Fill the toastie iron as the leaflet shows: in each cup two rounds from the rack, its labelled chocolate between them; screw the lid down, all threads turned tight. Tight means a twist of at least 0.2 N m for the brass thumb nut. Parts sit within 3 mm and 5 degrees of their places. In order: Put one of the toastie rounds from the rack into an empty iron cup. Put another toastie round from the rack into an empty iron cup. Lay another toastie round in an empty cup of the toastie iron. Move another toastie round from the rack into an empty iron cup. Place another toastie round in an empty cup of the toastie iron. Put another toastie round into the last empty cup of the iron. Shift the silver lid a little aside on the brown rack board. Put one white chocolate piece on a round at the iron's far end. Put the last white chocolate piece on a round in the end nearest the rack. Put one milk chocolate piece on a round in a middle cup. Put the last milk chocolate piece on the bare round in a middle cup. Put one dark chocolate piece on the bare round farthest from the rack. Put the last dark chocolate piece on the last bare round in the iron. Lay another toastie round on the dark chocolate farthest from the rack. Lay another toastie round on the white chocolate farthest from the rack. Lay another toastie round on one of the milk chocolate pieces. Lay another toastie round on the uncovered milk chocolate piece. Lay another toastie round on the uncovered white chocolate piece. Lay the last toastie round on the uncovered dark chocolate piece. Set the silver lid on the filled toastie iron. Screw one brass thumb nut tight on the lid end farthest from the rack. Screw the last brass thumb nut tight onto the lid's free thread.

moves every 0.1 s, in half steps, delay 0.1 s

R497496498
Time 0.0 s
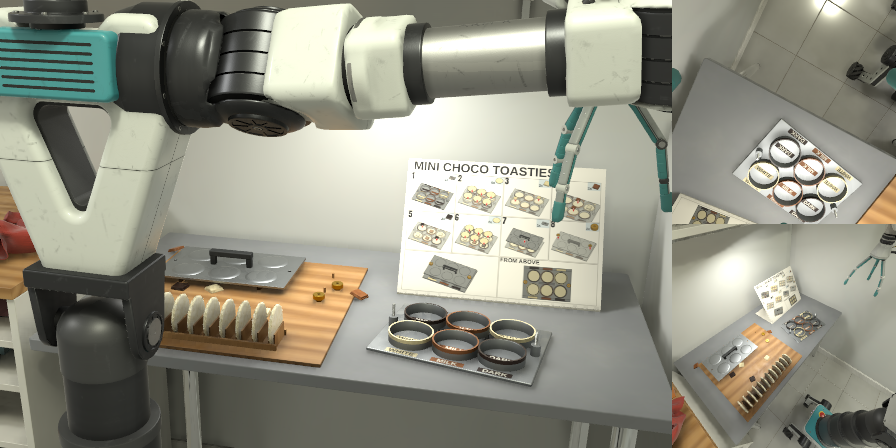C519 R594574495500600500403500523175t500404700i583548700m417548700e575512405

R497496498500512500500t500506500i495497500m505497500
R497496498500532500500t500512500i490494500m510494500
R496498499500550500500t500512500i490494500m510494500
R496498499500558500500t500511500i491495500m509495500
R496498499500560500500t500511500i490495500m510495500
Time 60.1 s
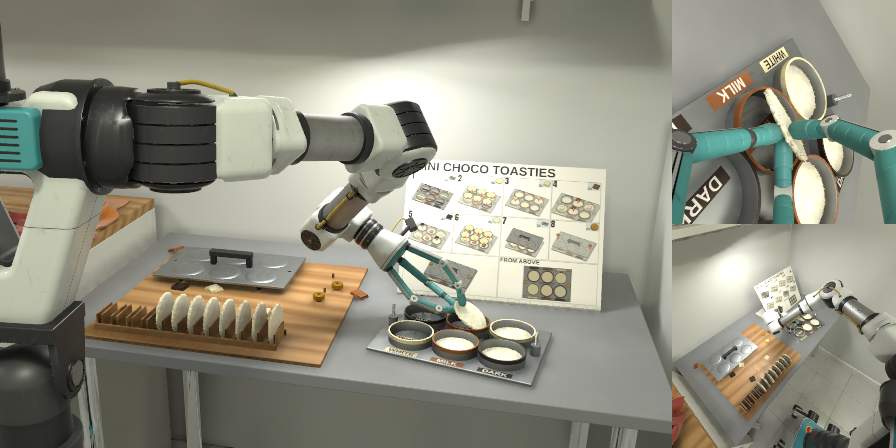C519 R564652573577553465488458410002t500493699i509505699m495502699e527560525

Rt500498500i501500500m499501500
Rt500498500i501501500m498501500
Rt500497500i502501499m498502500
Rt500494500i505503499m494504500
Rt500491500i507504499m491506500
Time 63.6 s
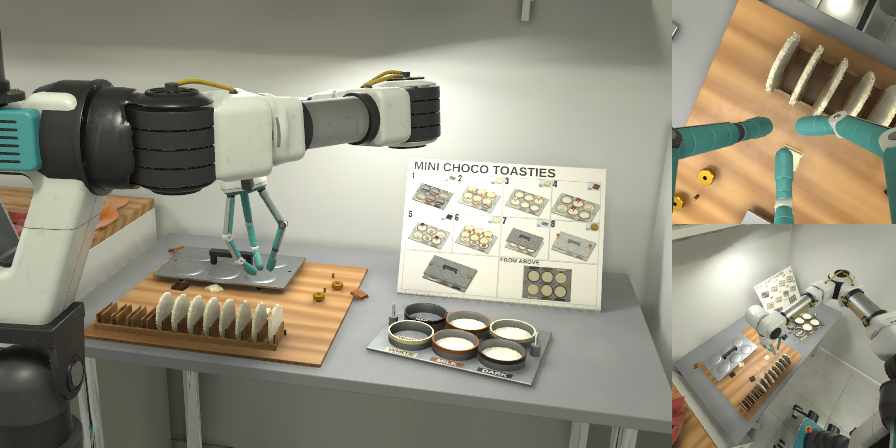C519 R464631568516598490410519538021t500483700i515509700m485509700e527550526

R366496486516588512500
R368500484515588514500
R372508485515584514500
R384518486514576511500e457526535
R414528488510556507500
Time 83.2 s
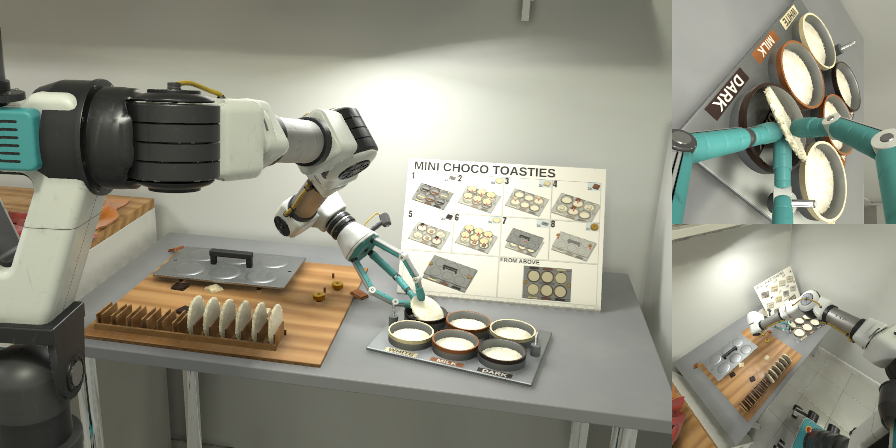C519 R545654582568553449469457415005t500492700i512506700m493502699e505566541

Rt500493500i504503499m494504500
Rt500490500i507505499m491506500
Ri505503500m492505500
Ri502501500
Ri499499500
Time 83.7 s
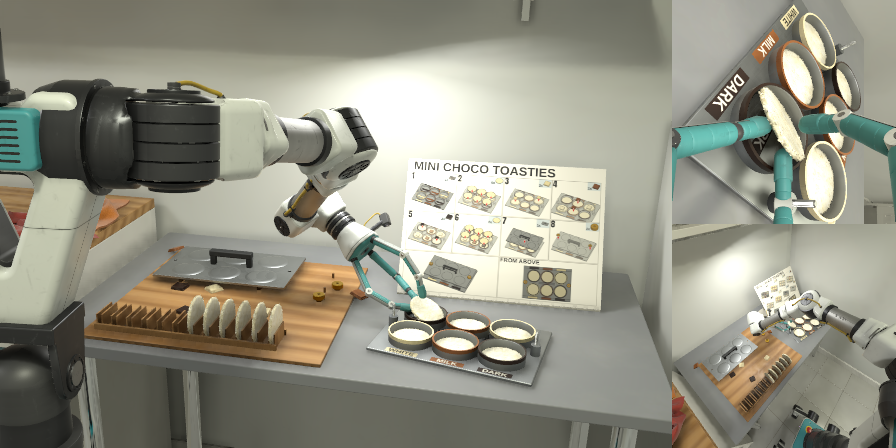C519 R545654582568553449469457415026t500481700i518510700m484509699e505566541

Rm500501500
Rm500501500
hold
hold
R490488503498498499500
R483480510
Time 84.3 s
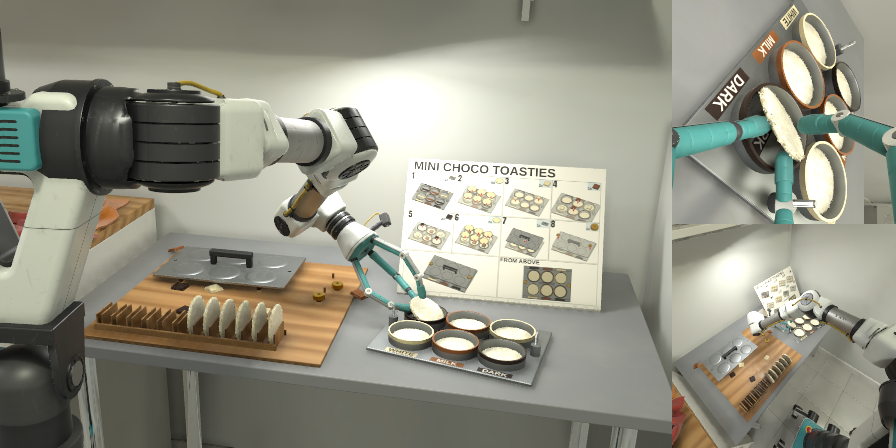C519 R545654582568553449469457415026t500481700i517510699m483510699e505566541

R476470515
R476462515503500500500
R487454510515506504500
R506446505527514510500e548442479
R543428499544524518500
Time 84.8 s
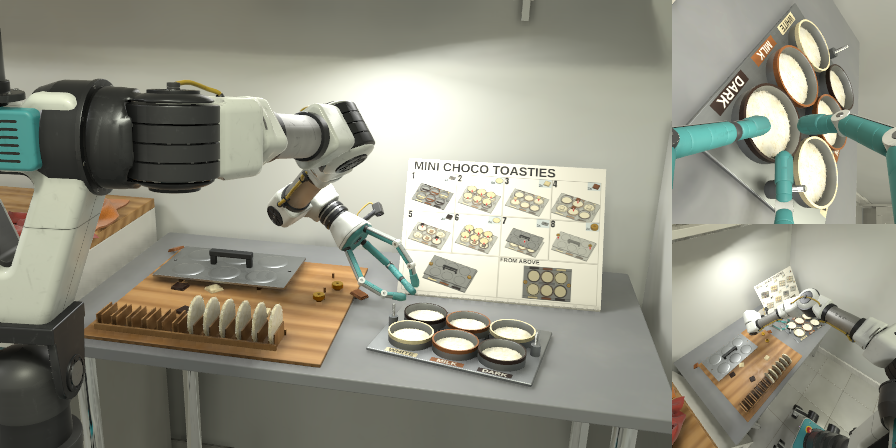C519 R541647585567555451469460414026t500481700i517510699m483510699e508559541

R572414496555532523500
R589408494558536526500
R589414491554534525500
R572430494543528519500
R551448495530520513500
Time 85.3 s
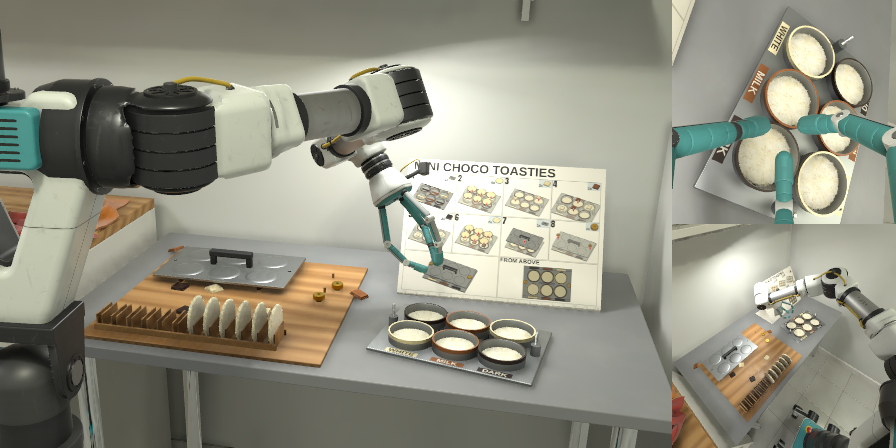C519 R556632586546582464453488413026t500481700i517510699m483510699e531544521

R524468498518512506500
R508484499
hold
hold
R492478501504504501500t500503500i498499500m502499500
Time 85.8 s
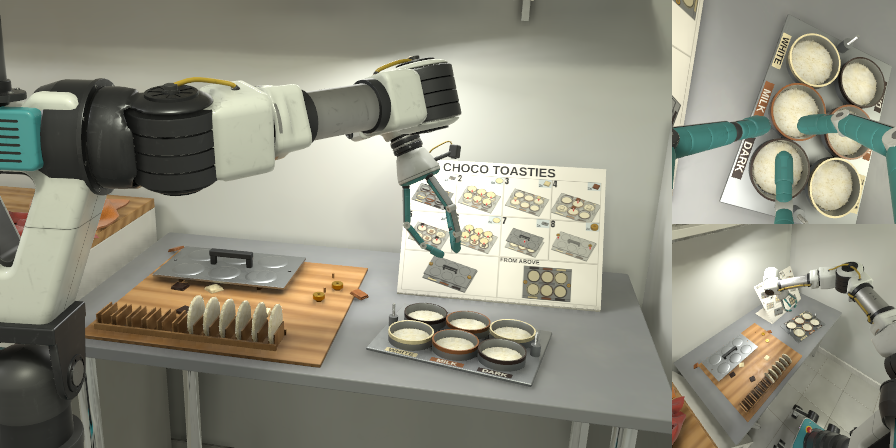C519 R561627586540587471447496415026t500481700i517510699m483510699e534542517

R481466506509512502500t500505500i496498500m504498500
R456470519520534503500t500505500i496498500
R429490532531554505500t500502500i499499500m501499500e489494512
R411514543540570507500t500506498i493496498m507496498e489502512
R403528547543578509500t500501500i498499500m502499500e492512511
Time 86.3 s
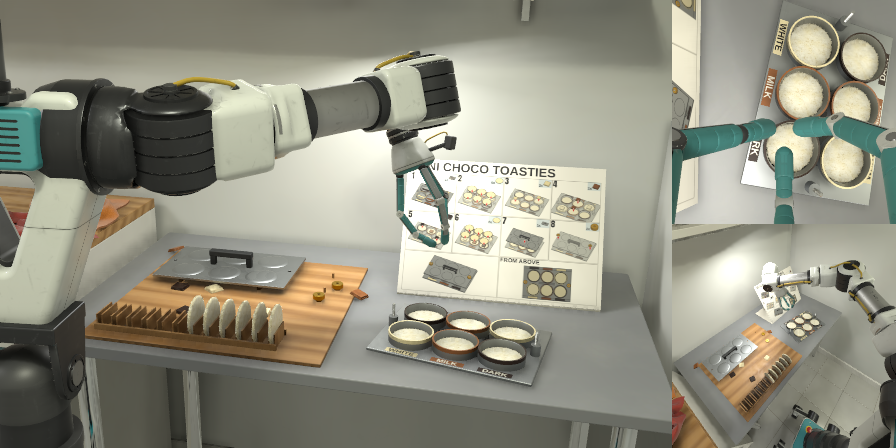C519 R552624591532591475430505429017t500486700i513507699m487508699e534541518

R400540548542582514500t500503499i496498499m504498499e493522512
R399550549538582516500t500498501i502501501m498501501e492526511
R400558548534582518500e490526513
R404564546530582520500t500498501i502501501
R416572540526572519500
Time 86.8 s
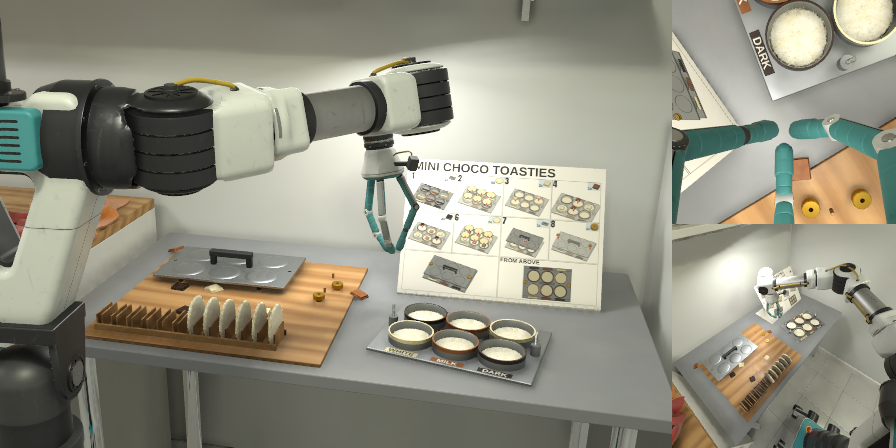C519 R532634602513598488403511479011t500488699i511506699m489506699e532544520

R432578532520560517500
R454572518513538512500
R476554509508522506500
R489532502
hold
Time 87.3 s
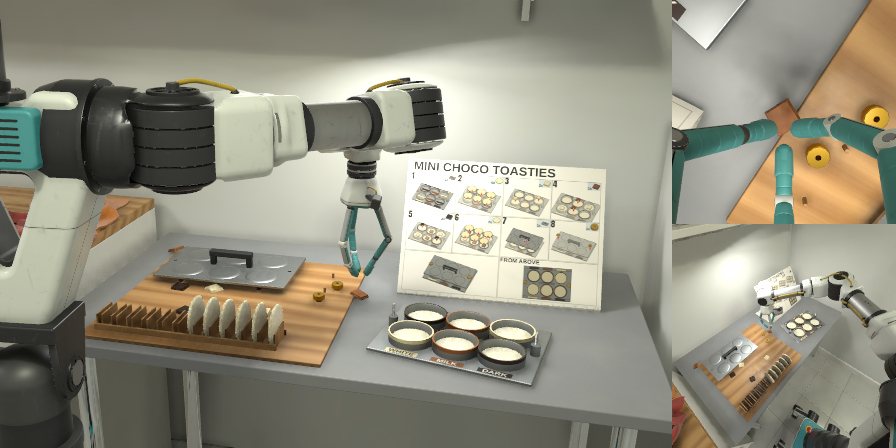C519 R517651609500600499402500520013t500487700i511506699m489506699e531552522

hold
hold
hold
R502508497t500501500i499500500m501500500
R502522497t500505498i494497498m506497498
R502530497t500503500i498499500m501499500
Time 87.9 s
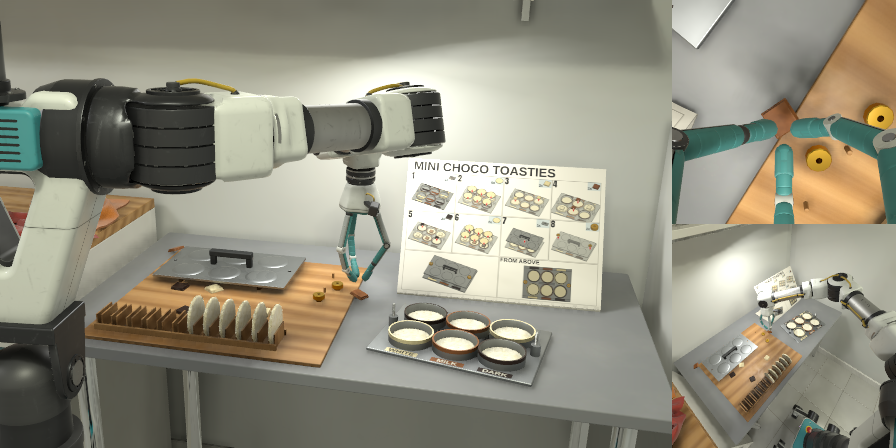C519 R517652609500600500402500521013t500487700i511506699m489507699e531553522

R501532498t500502499i498499499m502499499
R500526497t500505499i494497498m505497498e492510507
R500520497t500501500i500500501m500500501
R504510495t500503499i496498499m503498499
R508504493t500498502i502501502m498501502
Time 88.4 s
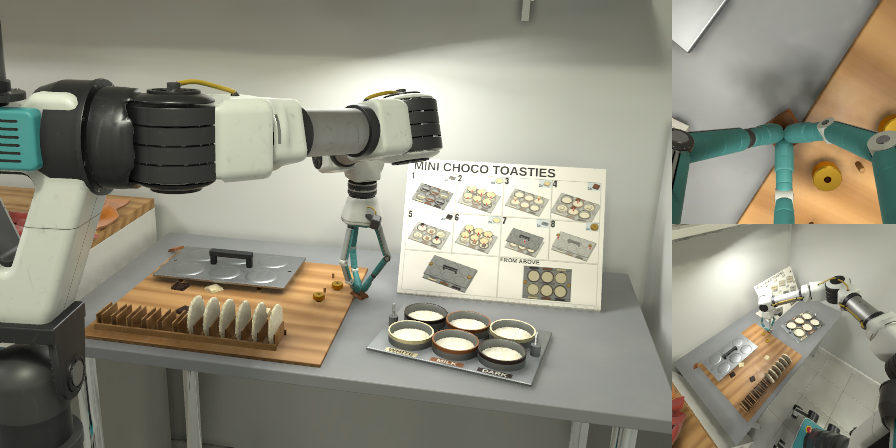C519 R518659609500600499402500521001t500493698i506504698m494504698e530555523

R513504490t500498501i503501502
R516504489i504502502m497502502
R517508488
R517510488i504502501
R520510487
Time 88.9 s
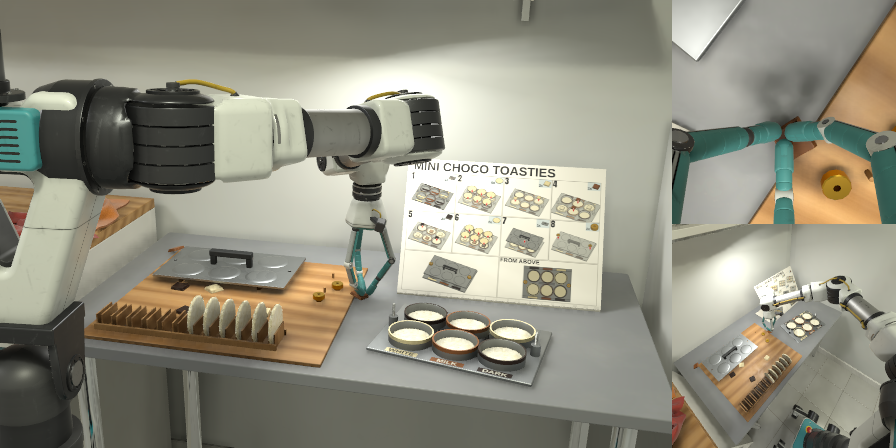C519 R521660608500600500402500521004t500491699i507504699m493504699e531556521

R521508485500500500500m497502502
R521504485i499500500m496502502
R518500486m496502502
R513498490i498499500
R510496493m501500500
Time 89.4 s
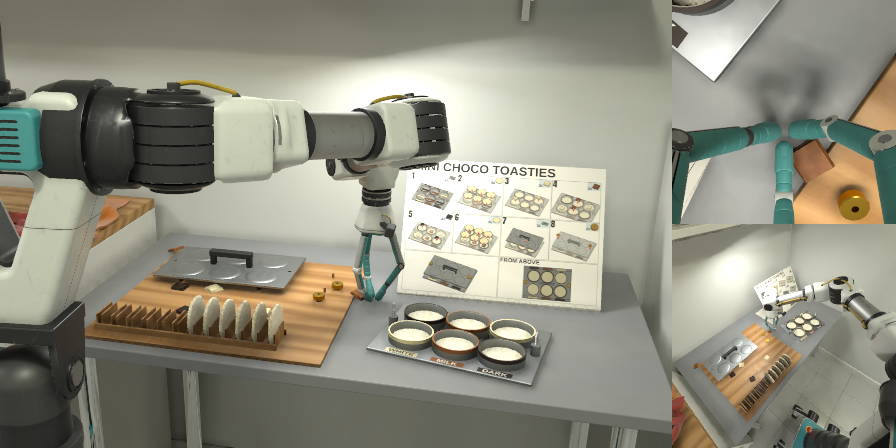C519 R526662605500600500402500521008t500491699i509505700m490506701e533556518

Rm502499499
hold
hold
hold
R497498498500504500500
R495498496500508500500
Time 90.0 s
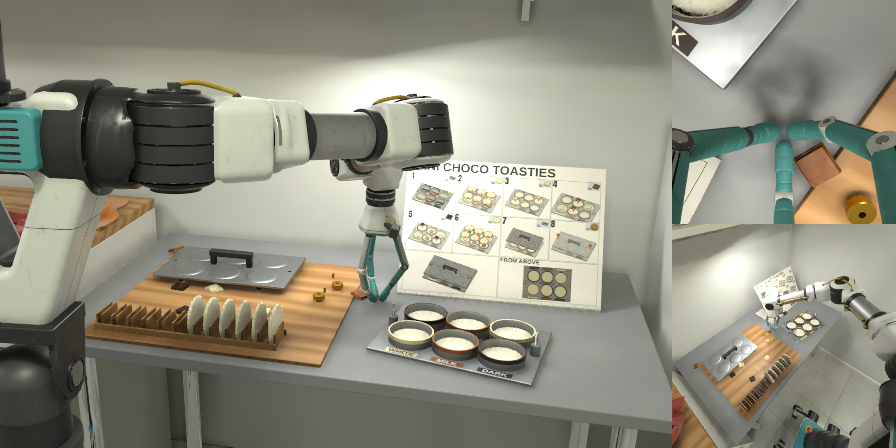C519 R527662605500600500402500521006t500491699i508505700m492505700e533556518

R494498498500512500500
R494496498500514500500
R494496498500516500500
R495496496500516500500
R495496496500514500500
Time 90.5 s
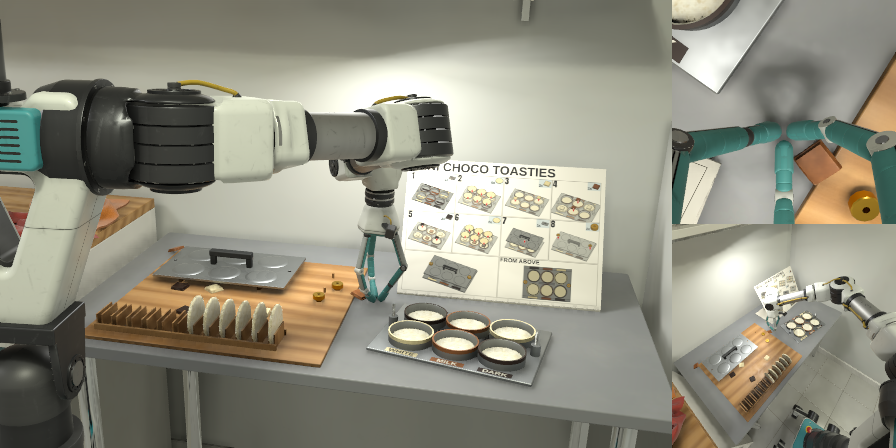C519 R526662605500600500405500530006t500491699i508505700m492505700e533557518

R495496496500514500500
R494498498501514498500
R494498498501514498500
R494498498500514500500
R495496496500514500500e496496505
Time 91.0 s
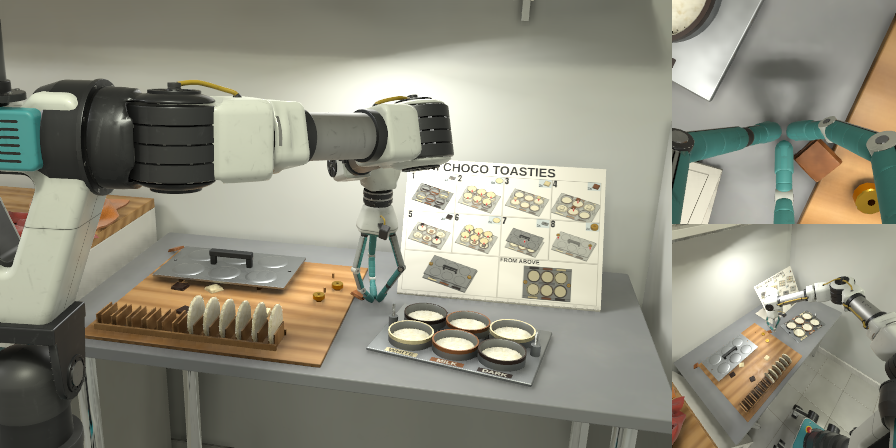C519 R526662605500600500408500539006t500491699i508505700m492505700e533557518

R494496495500516500500
R492496497500516500500
R492498497500514500500
R494498498500514500500
R494498498500514500500
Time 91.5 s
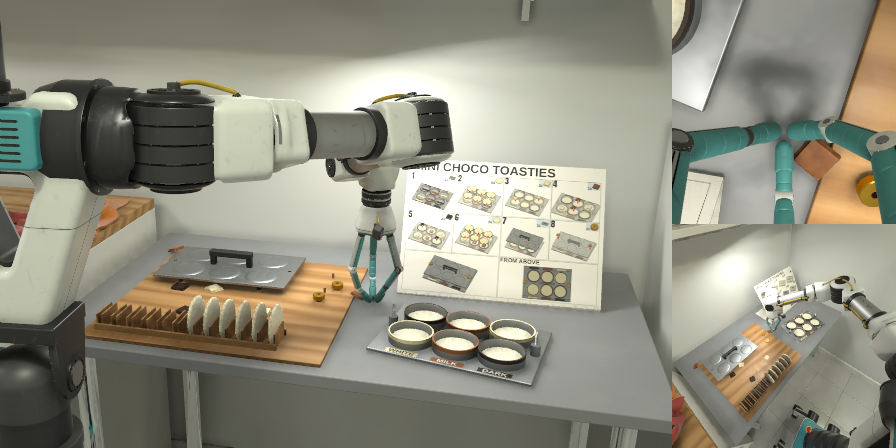C519 R525662604500600500414500550006t500491699i508505700m492505700e533556518

R495496496500514500500
R495496496500514500500
R495496496500516500500
R495498496500516500500
R494498498500514500500
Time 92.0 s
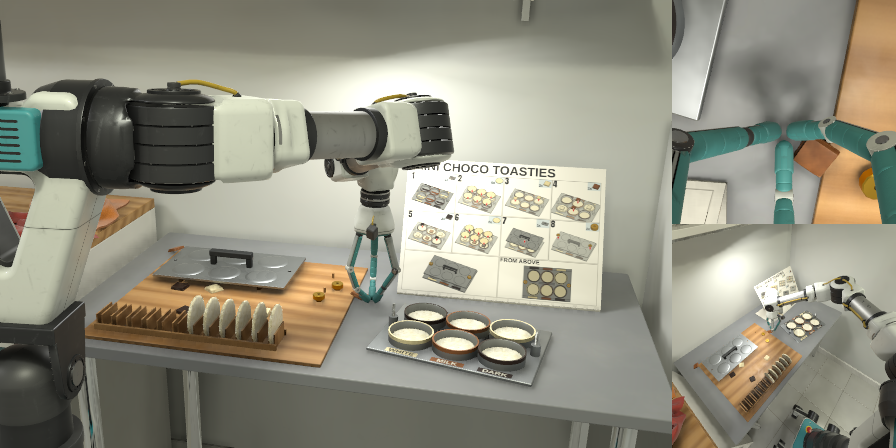C519 R524662604500600500420500560006t500491699i508505700m492505700e533556518

R494498498500514500500
R494496498500512500500
R493496500
R490496503
R488496506
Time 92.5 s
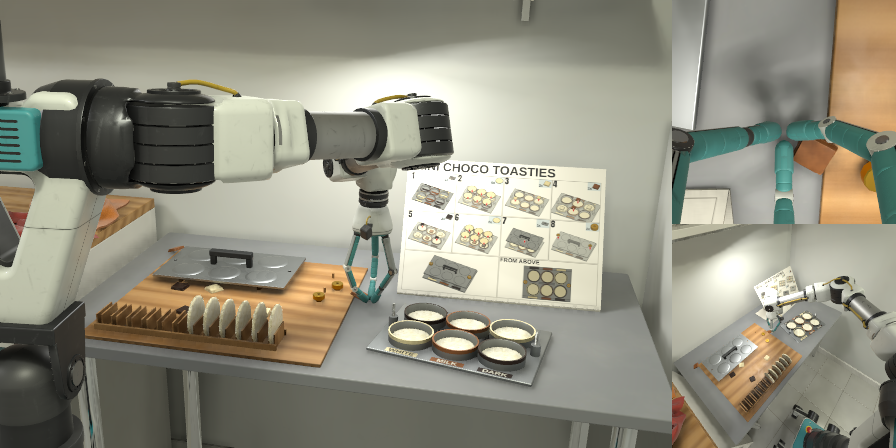C519 R523662604499600500425500566006t500491699i508505700m492505700e533556518

R487496508
R487494508
R487494508
R490492507
R490492507
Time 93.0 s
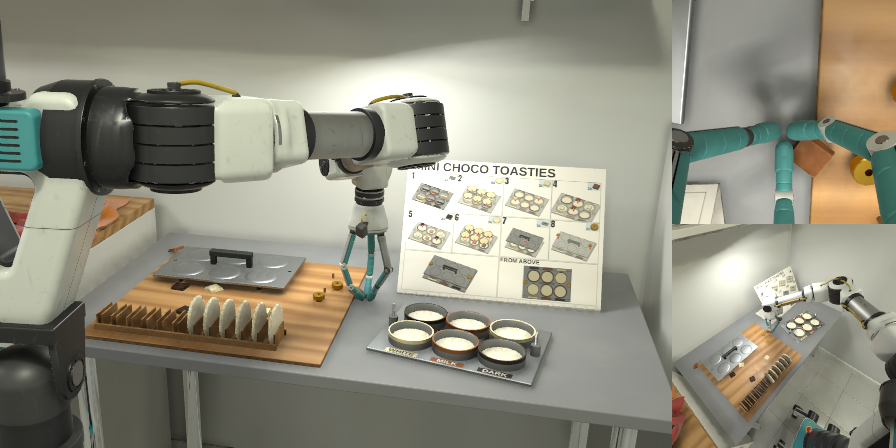C519 R521661606499600500425500566006t500491699i508505700m492505700e531556520

R491492506
R489492504
R492492504
R493492502
hold
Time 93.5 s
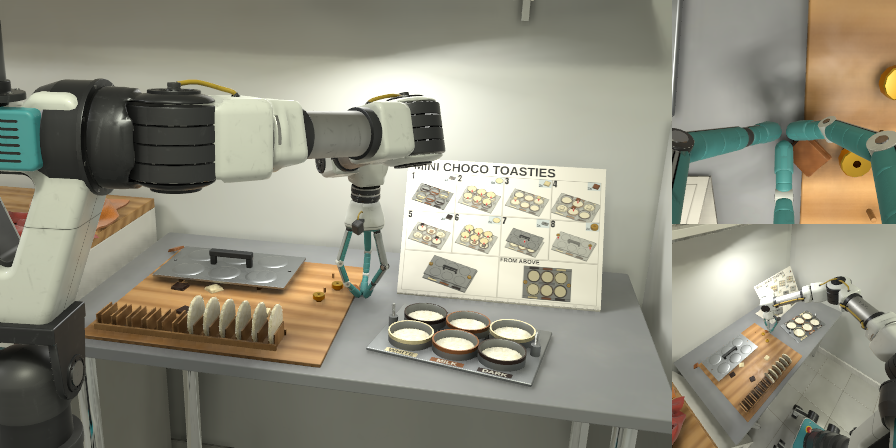C519 R519660608499600500425500566006t500491699i508505700m492505700e530556521

hold
hold
hold
R496496499
R496494499
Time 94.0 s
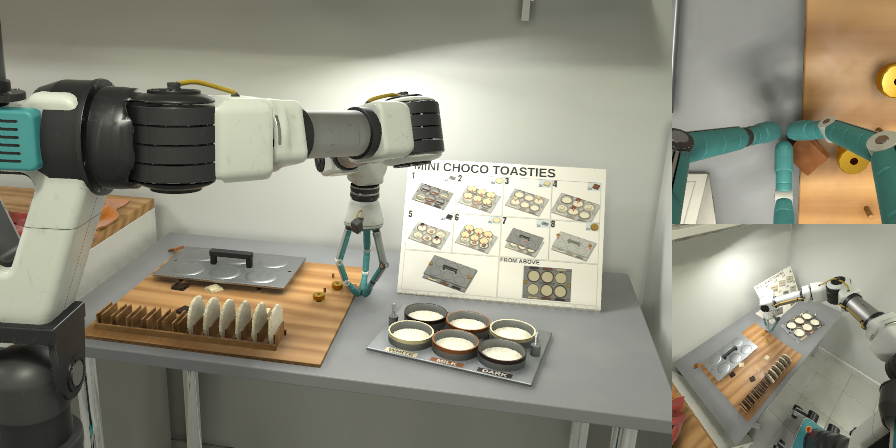C519 R519660608499600500425500566006t500491699i508505700m492505700e530556522

R494492501
R494486501
R496474499
R494458498t500497500i503501500m498501500e503480500
R486440495t500496500i504502500m497502500
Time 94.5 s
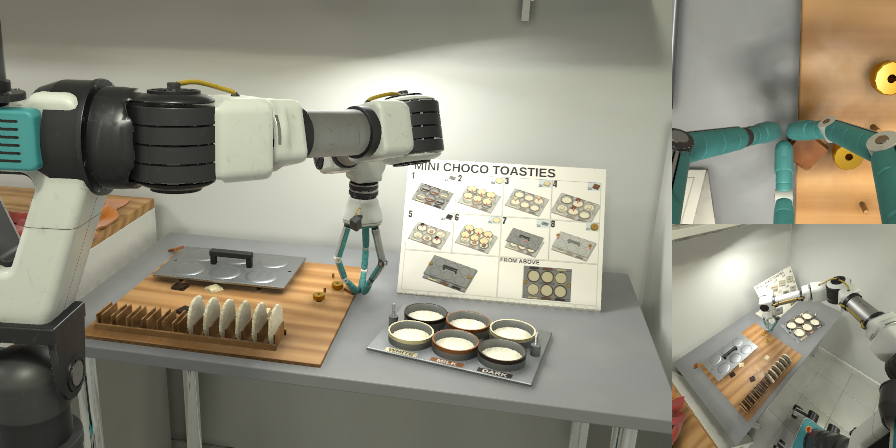C519 R518658609499600500425500566006t500491699i508505700m492505700e530556522

R471430489
R437438481
R406456473
R385474467e496488505
R377488464e490494513
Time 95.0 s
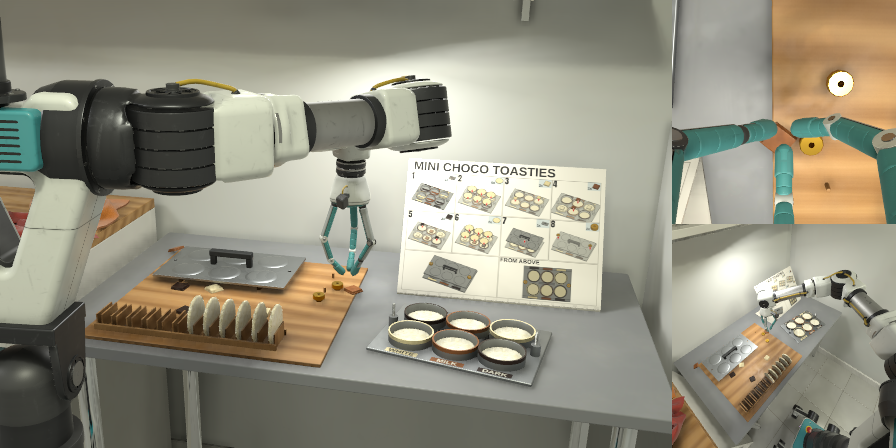C519 R510647606500600500425500566013t500487699i512506700m489507700e532550520

R376494463e486494515
R375498464500500500500e482498521
R373498463
R373500463
R375498464
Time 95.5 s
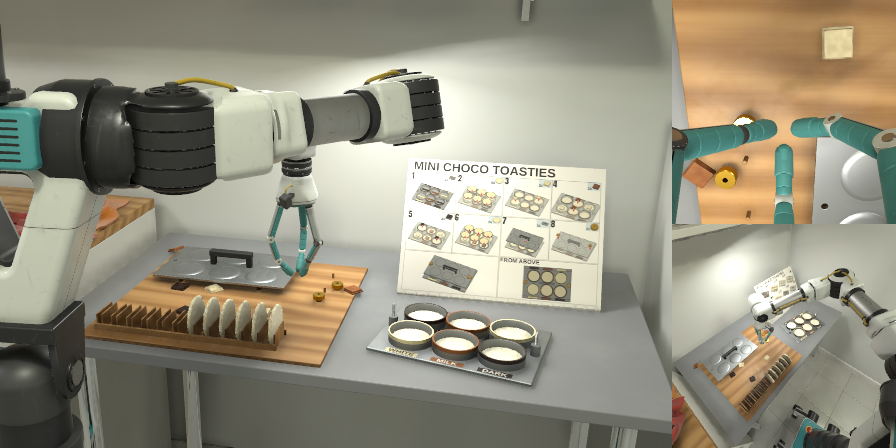C519 R480645598500600500425500567013t500487699i512506700m489507700e528548525

R376498463e463502537
R376496463
R375496464500500500500
R373498463
R375500464e444506546
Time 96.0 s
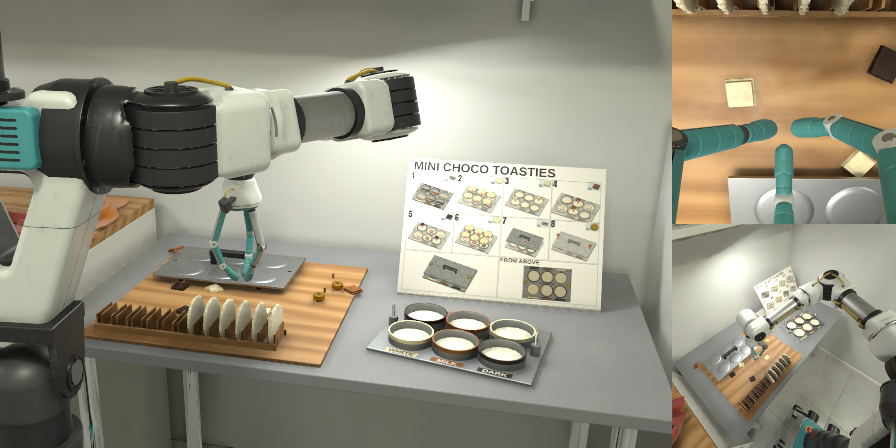C519 R456645592500600500425500567013t500487699i512506700m489507700e521549532

R382510467e439510545
R395520470
R425528477
R455532484
R480522493
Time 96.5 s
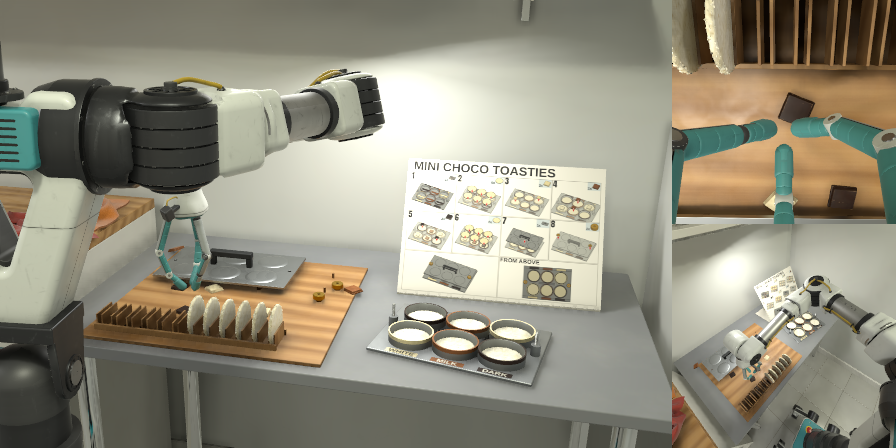C519 R432648585501600500425501567013t500487699i512506700m489507700e508551541

hold
hold
hold
R498510499t500503500i497498500m503498500
R498524499t500503499i495498498m504498498
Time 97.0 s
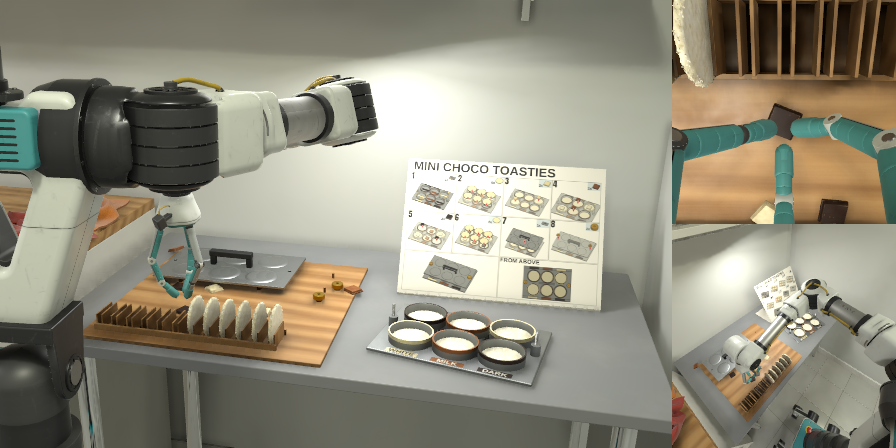C519 R430652585500600500425500567012t500487699i511506700m489506700e507554542

R498534499t500507497i490495496m509495496
R498534499t500501500i499500500m501500500
R497528498t500503499i497498499m504498499
R498522499t500505499i493496498m507496498
R504512508t500498501i501500501m499500501
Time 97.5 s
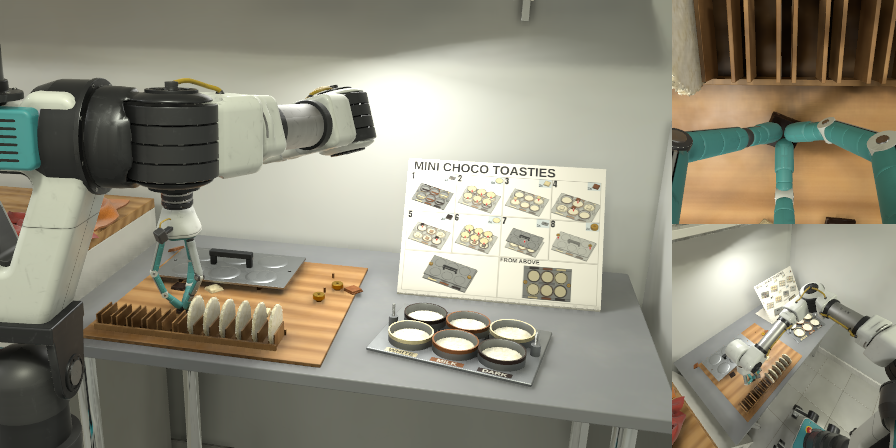C519 R430659585500600500425500567001t500492698i506503698m495503698e506557542

R510504520t500501500i496498499m503498499
R515502526t500505498i492496497m507496497
R517504530t500506498m508496497e499496502
R516502529
R515502526
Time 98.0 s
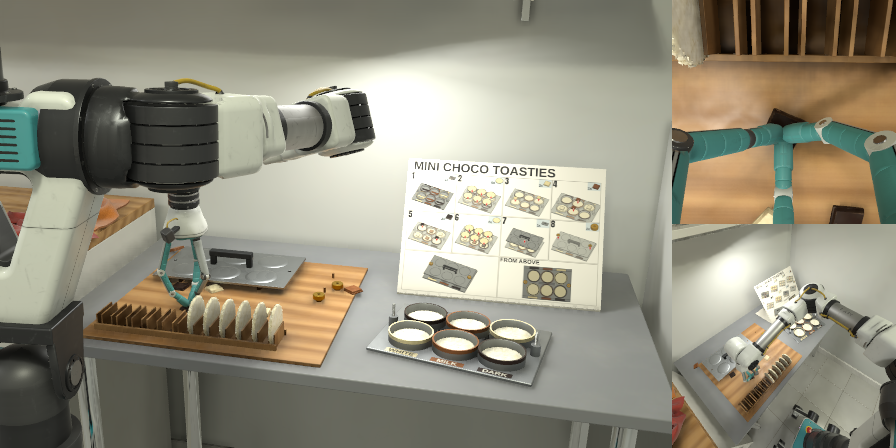C519 R432659590500600500425500567000t500493698i505502698m495502698e506558542

R511502518
R506502509
hold
hold
R500488500t500504499i493497498
R500470503500504500500t500498500i499500499m501500499
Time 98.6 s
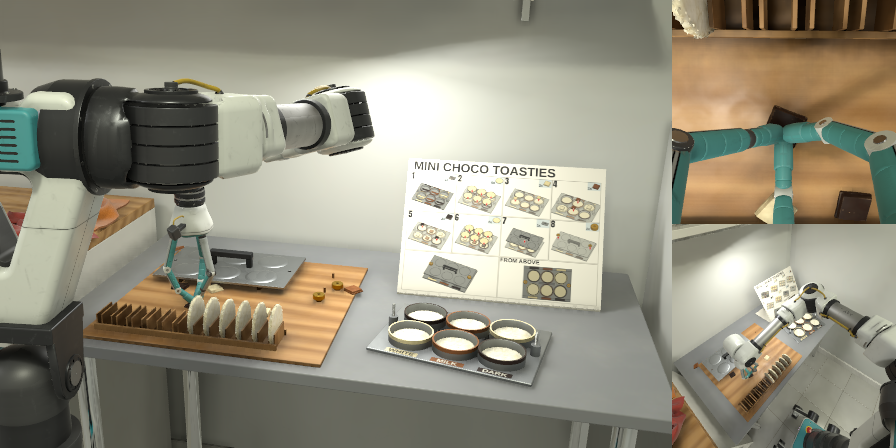C519 R434659593500600500425500567000t500494698i505502698m496502698e505557543

R505452524500522500500t500487501i510507501m489506501
R510442547500542500500t500481502i518511502m482511502
R518438576500564500500t500483502i517510502m483510502
R523438594500578500500e472474517
R525444603501586498500e463476520
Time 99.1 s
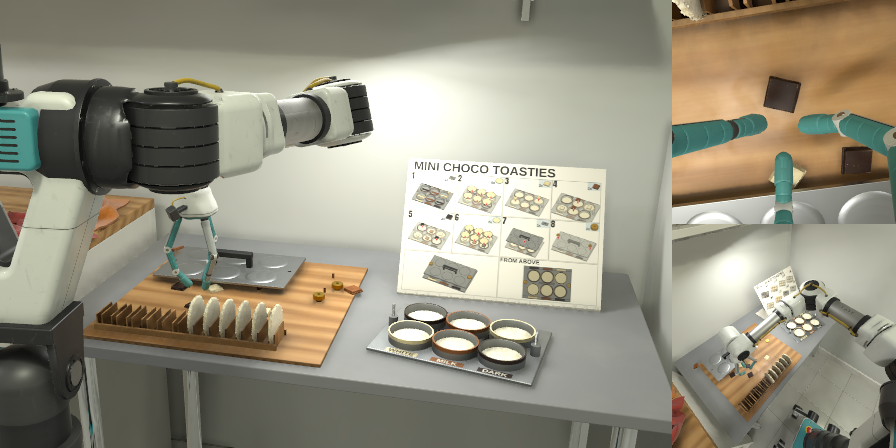C519 R436650600500600500441500581034t500475700i520512700m480511699e504554543

R524452605501588498500e448484526
R525466601501584498500e448496523
R522480591500578500500e442504524
R516490572500562500500
R512494551501544498500
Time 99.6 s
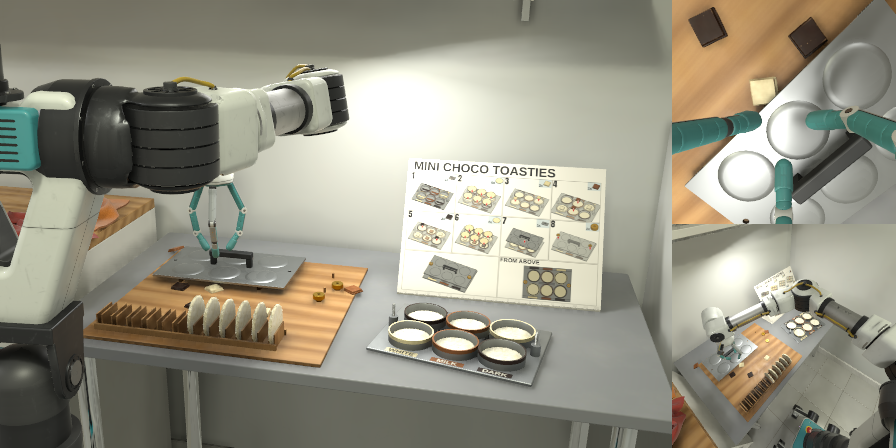C519 R442641624500600499506501600041t500473700i523513700m477513700e492551550

R505496526503524500500
R502498511503512500500
hold
hold
hold
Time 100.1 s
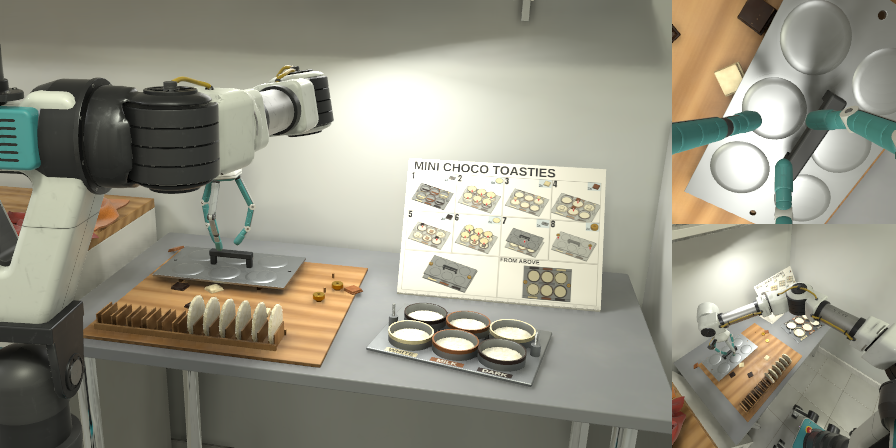C519 R444641629500600500521500598041t500473700i523513700m477513700e489551550

R500496497
R504496495 B501500501
R509496492 B502501503
R517498488500502500500 B503503505
R525498483 B504504507
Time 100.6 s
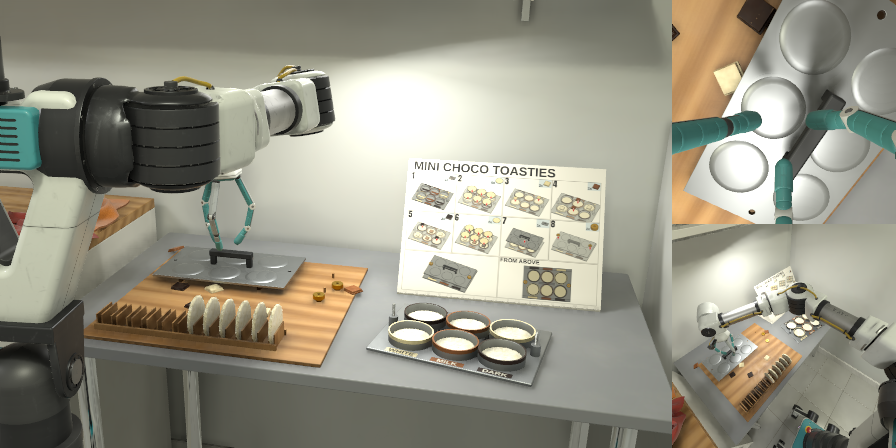C519 R444641630500600500521500598041t500473700i523513700m477513700e490551551

R530498480501504498500 B505504509
R538498476501506498500 B506505510
R549498471500506500500 B507506512
R557496467500506500500e559492474 B508507514
R559496464500508500500 B509508516
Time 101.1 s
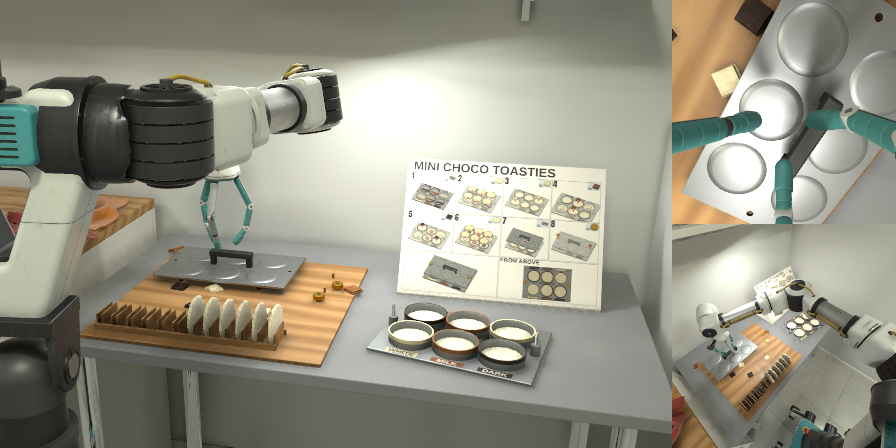C519 R443641630500600500520500598041t500473700i523513700m477513700e494550554

R564498460498508499500 B510508517
R569498457498510499500 B511509518
R576498454500510500500 B512509519
R580498452500510500500 B512510519
R583498452500510500500e576494452 B512510520
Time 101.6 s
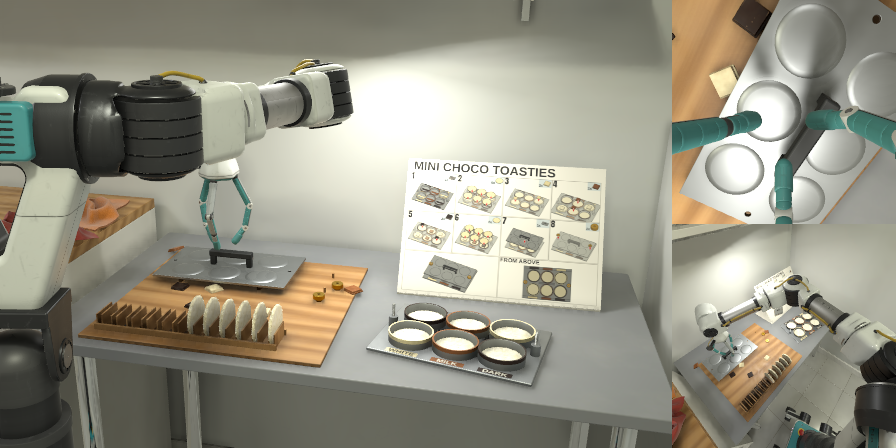C519 R443641630500600500521499598041t500473700i523513700m477513700e498549559

R584496450498510499500e571492451 B512510521
R584496450498510499500e571492448 B512510522
R585498449498510499500 B513511522
R587498447500510500500 B513511521
R585498449500512500500 B512511521
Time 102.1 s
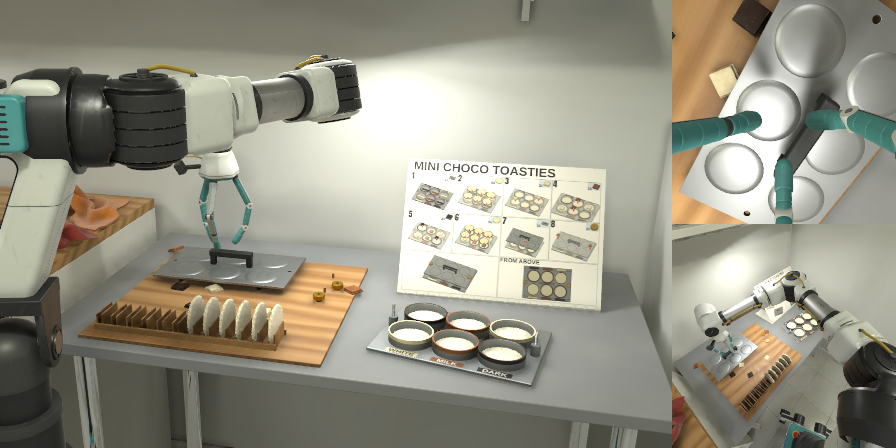C519 R442641631500600500520500598041t500473700i523513700m477513700e501548562

R584496450500512500500 B512510521
R583496452500510500500 B512510520
R579498454498510499500 B511509519
R575498456498510499500 B511509518
R569496457500508500500 B510508517
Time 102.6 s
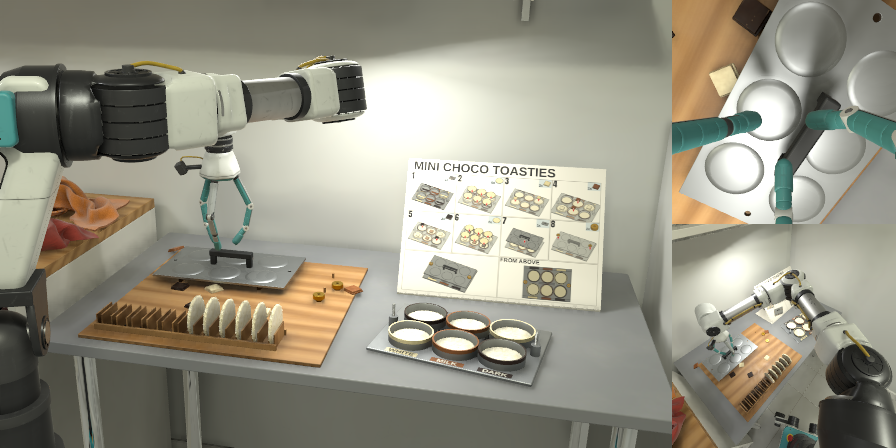C519 R443641630500600500521500598041t500473700i523513700m477513700e503548563

R563498462500508500500 B509508516
R559498464500506500500 B508507514
R551496468500506500500 B508506512
R545496473500506500500 B507505511
R539498477 B505504509
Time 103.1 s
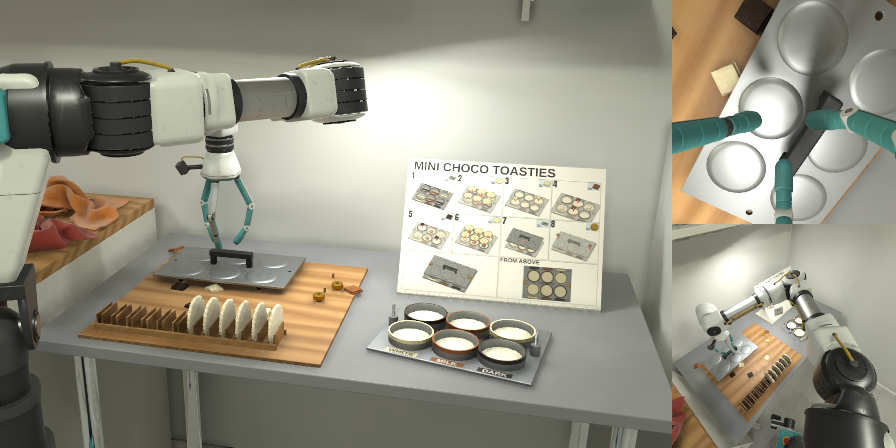C519 R443641630500600500521500598041t500473700i523513700m477513700e503549563

R531498481498504499500 B504503507
R523498482 B503503505
R513498490500502500500 B502502503
R506498492500502500500
hold
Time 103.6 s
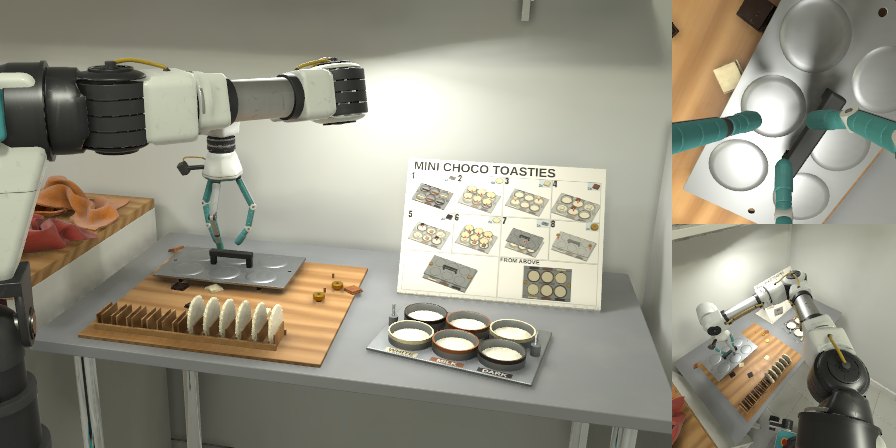C519 R444641630500600500521500598041t500473700i523513700m477513700e503549562

hold
hold
hold
R500490507
R503486520
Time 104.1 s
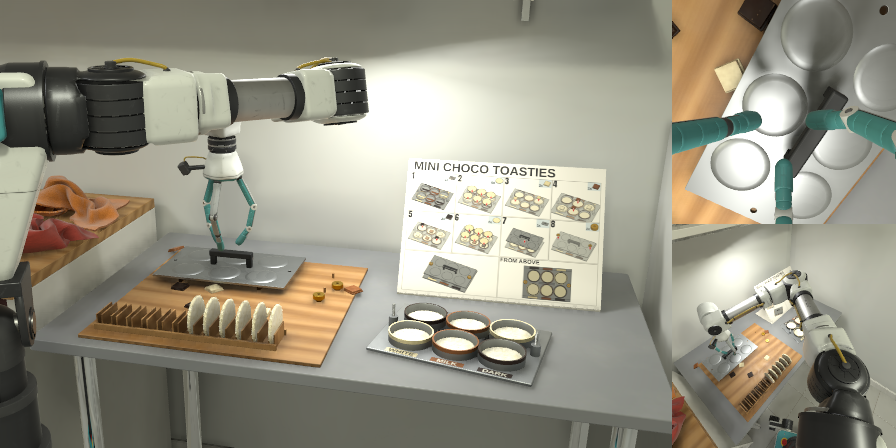C519 R445641630500600500521500598041t500473700i523513700m477513700e504549562

R507488538
R508496546
R507506540500498500500
R504514528
hold
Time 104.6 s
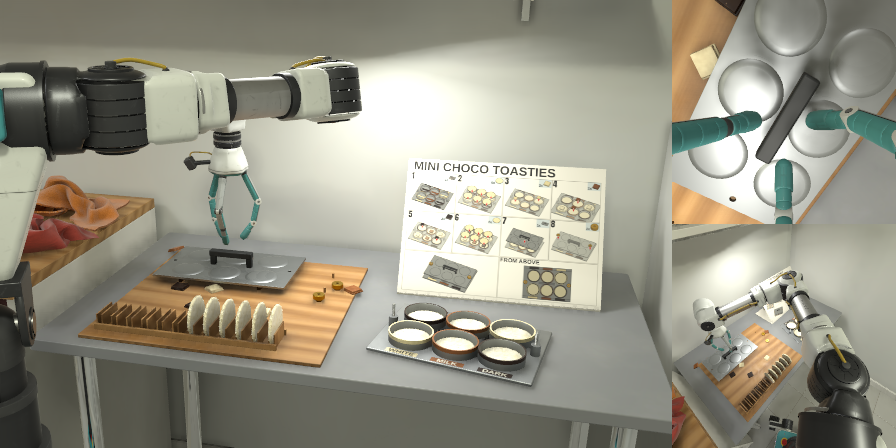C519 R447641638500600499521501598041t500473700i523513700m477513700e500549566

R500504503
hold
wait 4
R496496499
hold
hold
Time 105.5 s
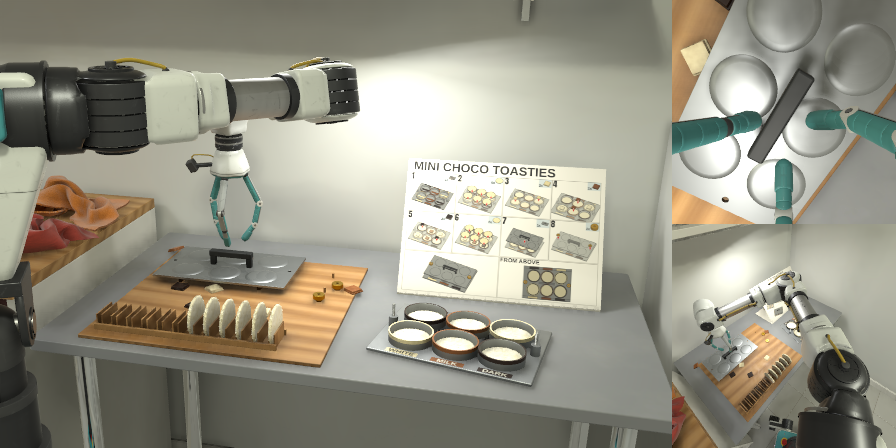C519 R447642639500600500521500598041t500473700i523513700m477513700e500549566

hold
hold
R500508497
R500520497
R500530497
R500532497
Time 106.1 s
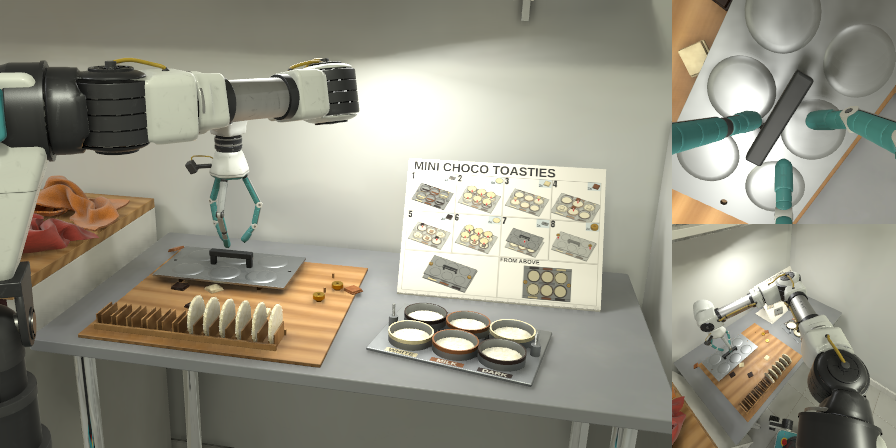C519 R447645639500600500521500598041t500473700i523513700m477513700e499550567

R498532496
R498526496
R500516497
R500506497
hold
